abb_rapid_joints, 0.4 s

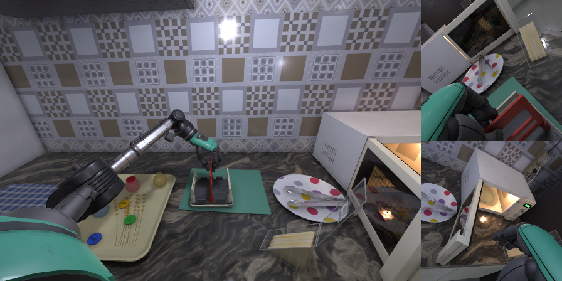R joints -2 132 36 115 113 -65 48, 428 -204 396, 0 0 -100, 100 0 0, 96, tips 15 -12 123, 21 106 124, 4 106 125, -13 107 122, -28 104 102. L joints 63 52 -40 56 104 -88 -72, 557 375 138, 4 -14 -99, -36 92 -15, 3, tips 16 -36 123, 22 -56 126, 3 -52 124, -12 -49 121, -26 -51 109. Torso joints 317. Base. Head 34 23. Camera 102 52 516, 74 52 -43, 56 -83 -3
T_ROB_R: MoveAbsJ [-1.8,132.1,35.9,115.5,112.9,-65.4,47.9], vmax, fine, tool0;
T_ROB_R: g_MoveTo 96.0;
T_ROB_R: Set_thumb [14.9,-12.0,123.1];
T_ROB_R: Set_index [21.1,105.6,124.2];
T_ROB_R: Set_middle [3.9,106.3,125.3];
T_ROB_R: Set_ring [-12.6,106.7,121.6];
T_ROB_R: Set_little [-28.2,104.4,102.2];
T_ROB_L: MoveAbsJ [63.2,52.2,-39.5,56.1,104.3,-87.6,-71.8], vmax, fine, tool0;
T_ROB_L: g_MoveTo 2.8;
T_ROB_L: Set_thumb [16.2,-36.3,123.5];
T_ROB_L: Set_index [22.2,-55.7,126.0];
T_ROB_L: Set_middle [3.2,-52.5,124.1];
T_ROB_L: Set_ring [-12.2,-49.3,121.2];
T_ROB_L: Set_little [-26.4,-50.7,108.8];
Set_torso [317.4];
Set_base [0.0,0.0,0.0];
Set_head [34.3,22.8];

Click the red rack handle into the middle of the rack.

T_ROB_L: MoveAbsJ [63.1,52.1,-39.6,56.0,104.3,-87.6,-71.9], vmax, fine, tool0;
T_ROB_L: g_MoveTo 26.6;
T_ROB_L: Set_thumb [15.2,-24.2,124.5];
T_ROB_L: Set_index [21.1,-67.4,125.9];
T_ROB_L: Set_middle [3.3,-66.7,125.1];
T_ROB_L: Set_ring [-12.3,-66.7,121.1];
T_ROB_L: Set_little [-27.4,-68.1,108.7];
